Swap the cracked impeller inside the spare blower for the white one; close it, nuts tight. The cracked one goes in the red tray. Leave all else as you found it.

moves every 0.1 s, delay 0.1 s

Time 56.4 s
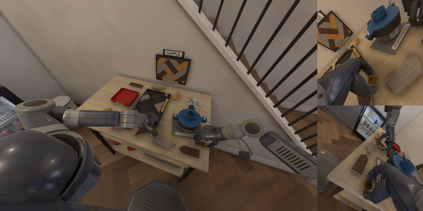C547 R558635305500600500406500534037t515521625i524573625m506573625r490540563l479539559e625582234 L491634327500600500443500418037t514479624i524427625m506427625r490460565l479461557e397574302 E520547

R500496499r500500502 L500492500l500500502e499512495
R500491499 L500483499500501500500e499494502
R499484499 L500477499500509500500
R499478500502499500500 L500474499500518500500l501500500
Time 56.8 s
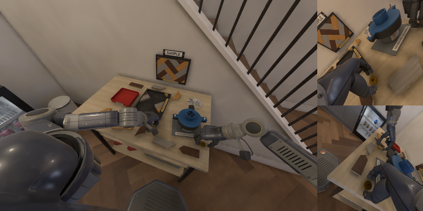C547 R558632304500600500406500534037t515521625i523573625m506573625r490540566l479539560e625581234 L491630327500600500441500419037t514479624i524427625m506427625r490460566l478461560e396576300 E520547

R498472500506498499500e504487498 L500472500500527500500
R498467500509497498500 L501471500500533500500
R497462500512496497500 L501470500500535500500
R496459501513495497500 L502470500500535500500
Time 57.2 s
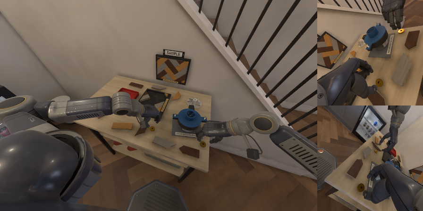C547 R557619305502599510405499530037t515521625i523573625m506573625r490540566l479539560e627575233 L491617328499600500413500451037t514479624i524427625m506427625r490460566l479461560e392560298 E520547

R494459504515494497500e503485499 L502472500500535499500
R490462508517494497500t500496500i500504500m500504500e502487502 L503474499499536499500
R484470516517494496500t500487500i500512500m500512500e499490514 L504477499499536499500
R478480523516495496500t500485500i500514500m500514500e496492525 L505479501500536500500
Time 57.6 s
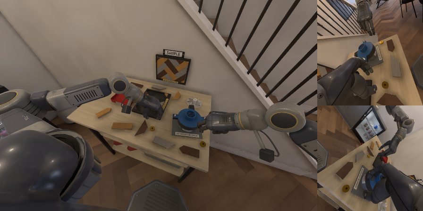C547 R554602309505594534402497521042t515518625i523575625m506576626r490540566l479539560e627569235 L493605328500600500400500501037t514479624i524427625m506427625r490460566l479461560e397562304 E520547

R477490526514495496500e495494527 L510481504500536500500
R477497525512496497500e493498527 L516482506500535500500
R481502521510497498500e493501522 L519489507500532500500
R485503516508497498500 L518497506501527500500
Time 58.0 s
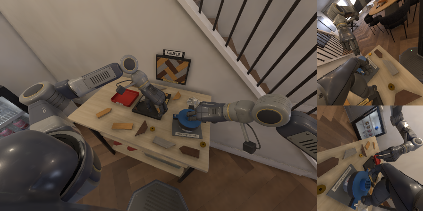C547 R544598321507585552401499514067t515505625i523588625m506588625r490540566l479539560e625568246 L498598330501600500414501552037t514479624i524427625m506427625r490460566l479461560e411562317 E520547

R490504510 L514504504501518500500
R494506505502500500500 L509507503500509501500
L504505501500503501500
hold
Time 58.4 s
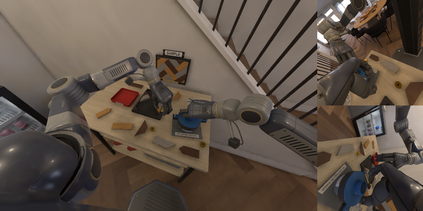C547 R540600326507582557401500513068t515505625i523588625m506588625r490540566l479539560e623569249 L503600333500600500429500570037t514479624i524427625m506427625r490460566l479461560e419563322 E520547

hold
hold
R500505502
R501510506
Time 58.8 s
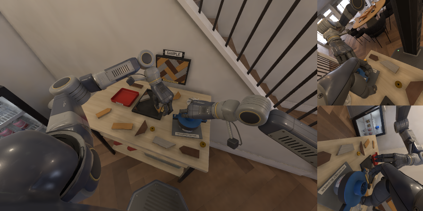C547 R540601326507582557401500513068t515505625i523588625m506588625r490540566l479539560e623570249 L503600333500600500429500570037t514479624i524427625m506427625r490460566l479461560e419563322 E520547

R502514509
R502516510500499500500t500504500i500496500m500496500
R501515509t500505500i500495500m500495500
R501512507t500505500i500495500m500495500
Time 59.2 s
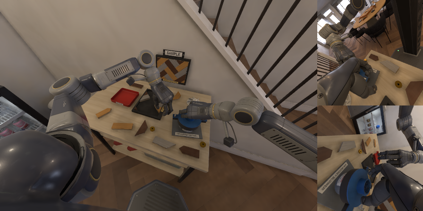C547 R541607330507582557401500512064t515507625i523586625m506586626r490540566l479539560e622574251 L503600333500600500429500570037t514479624i524427625m506427625r490460566l479461560e419563322 E520547

R501506503t500504500i500495500m500495500
R500501500t500504500i500495500m500495500
Rt500504500i500495500m500495500
Rt500504500i500495500m500495500
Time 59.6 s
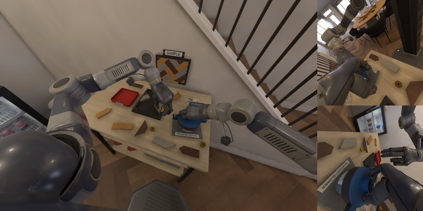C547 R541610332507582557401500512053t515512625i523580625m506580626r490540566l479539560e621575251 L503600333500600500429500570037t514479624i524427625m506427625r490460566l479461560e419563322 E520547

Rt500504500i500495500m500495500
Rt499500500i501500500m500499500
Rt500508499i500497500m500497499r500500499l500500499
Rt501517498i499493499m500493498r500500497l501500497
Rt502523496i499490498m500490497
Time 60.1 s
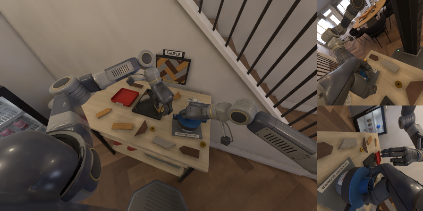C547 R541610332507582557401500512048t515514625i524576626m506577626r490540566l478539559e621575251 L503600333500600500429500570037t514479624i524427625m506427625r490460566l479461560e419563322 E520547

Ri499490498r500500497l501501497
R500495499t501523496i499488498m499487497r500500497l501501497
R500491499e501492502
R499488499r500500497l500500498
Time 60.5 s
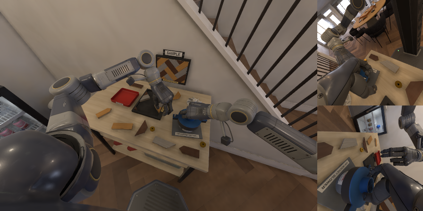C547 R541608332507582557401500512045t516515625i524575625m506576625r490540561l479540555e621574251 L503600333500600500429500570037t514479624i524427625m506427625r490460566l479461560e419563322 E520547

R499487499
R499486499t501523495m500489497r500501497l500500498
R500486499
R500492499
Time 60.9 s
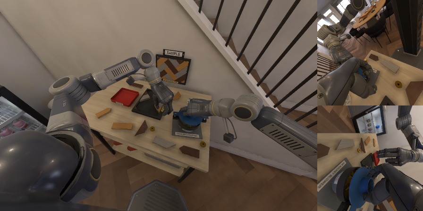C547 R541603332507582557401500512045t515515625i524575625m506575626r490541558l479540553e622570252 L503599333500600500429500570037t514479624i524427625m506427625r490460566l479461560e419563322 E520547

R500497499r499501499l500501499
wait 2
Rr500501499l500501499
R501499499
R506498497
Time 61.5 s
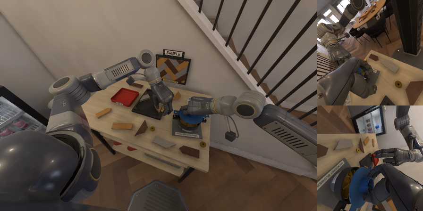C547 R541601332507582557401500512045t515515624i524575625m506575626r490542556l478542551e622570252 L503599333500600500429500570037t514479624i524427625m506427625r490460566l479461560e419563322 E520547

R514497495
R524496492
R533496489e509504472 L501499499
R539497488e509505467 L507499499500503500500
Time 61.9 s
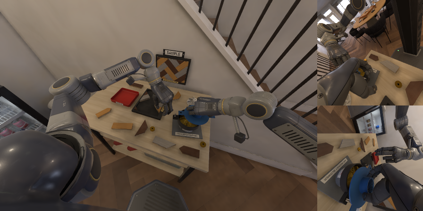C547 R551600329506582557401500512045t515515624i524575625m506575626r490542556l478542551e625572243 L503599333500600500429500570037t514479624i524427625m506427625r490460566l479461560e419563322 E520547

R542498488e507508467 L514498499500506500500
R543499488e504510469 L525497500500511500500
R542499487e502510471 L534497501501514500500
R542500487e501509472 L539496501501516500500
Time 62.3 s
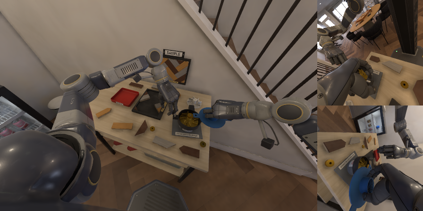C547 R570600324506582557401500512045t515515624i524575625m506575626r490542556l478542551e627576229 L514599333500600500440500580037t514479624i524427625m506427625r490460566l479461560e432562328 E520547

R542500488e500508475 L541496500500518500500
R540500488e499506479 L540498499500519500500
R536499489e499504483 L537500499501518500500
R527499491 L532503499501514500500
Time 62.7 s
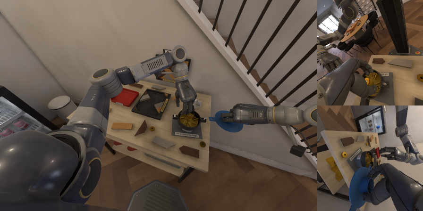C547 R587600319506582557401499511045t515515624i524575625m506575626r490542556l478542551e626579219 L531598334500600500464500593037t514479624i524427625m506427625r490460566l479461560e456559332 E520547

R517499494 L526506498500511499500
R507499497 L519507497500509499500
R501499499500501499500 L513506498500507500500
L506504499
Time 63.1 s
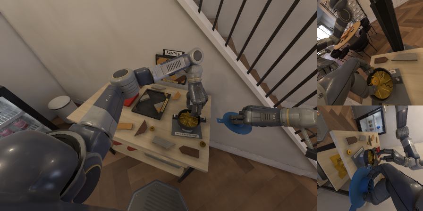C547 R592600318507582557401500512045t515515624i524575625m506575626r490542556l478542551e626580217 L541601333500600500478500598037t514479624i524427625m506427625r490460566l479461560e470560330 E520547

hold
hold
hold
hold
